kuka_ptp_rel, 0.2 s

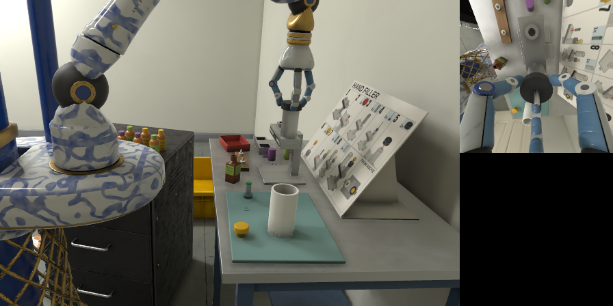R joints -20 29 -9 80 5 71 47, 558 123 1031, 0 1 -100, 80 -60 0, 48, tips 0 -32 146, 28 16 146, -28 16 146. Torso joints 519. Base. Camera 296 -801 1234, 11 93 -35, 99 -9 5

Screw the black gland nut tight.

PTP_REL {A1 -3.32, A2 0.25, A3 -4.87, A4 0.19, A5 2.51, A6 -0.03, A7 23.29}
GRIP(33.6)
